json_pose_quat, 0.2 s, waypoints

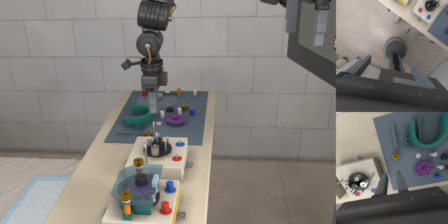R 549 -202 115, 0 0 -100, -31 -95 0, 23. L 256 141 403, 0 0 -100, 0 -100 0, 110. Base. Camera 684 932 623, -14 -90 -42, -98 18 -4
{"right": {"position": [0.549, -0.202, 0.115], "rotation": [0.000, -0.988, 0.155, -0.002], "gripper": 0.023}, "left": {"position": [0.256, 0.141, 0.403], "rotation": [0.000, 1.000, 0.000, 0.000], "gripper": 0.110}, "base": [0.000, 0.000, 0.000]}

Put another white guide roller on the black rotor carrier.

{"right": {"position": [0.523, -0.290, 0.083], "rotation": [-0.001, -0.988, 0.157, -0.004]}, "left": {"position": [0.256, 0.142, 0.403]}}
